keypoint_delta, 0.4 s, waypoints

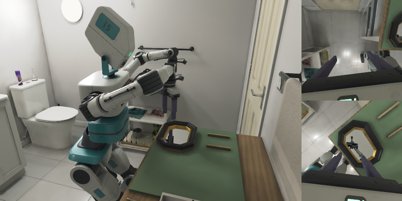R 98 492 1063, 1 100 1, 46 0 -89, 80. L 147 460 1431, 0 100 -1, -13 0 -99, 124. Base. Camera 642, 0 36 93, 100 1 0

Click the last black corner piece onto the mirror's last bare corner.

R488479440499501496499499496 L500500500500501500500500500 B500500500
